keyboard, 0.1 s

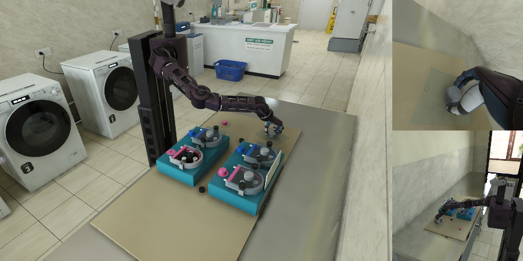R 351 658 960, 0 100 0, 98 0 20, 40, tips 13 13 104, 20 66 105, 5 66 105, -8 34 55, -18 33 50. Base. Camera 691, -2 55 84, 100 5 0

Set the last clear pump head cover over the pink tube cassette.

> x7 thumb 0 2 0 index 0 -2 0 middle 0 -3 0
